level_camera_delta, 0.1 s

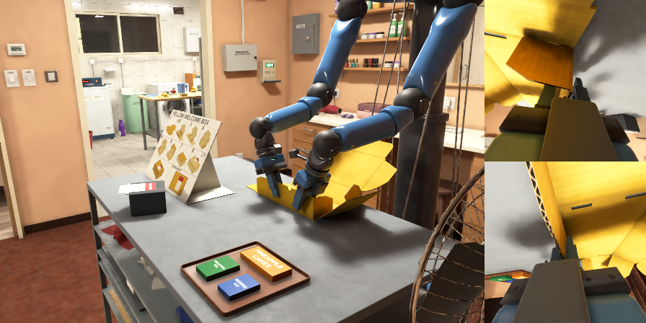R 107 437 1199, 23 90 -36, 85 -1 53, 7. L 172 437 1098, -23 90 36, -85 0 -53, 35. Base. Camera 1316, -1 26 96, 100 3 0

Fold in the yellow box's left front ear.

R500503500500500501493 L499500500500500500465 B500500500
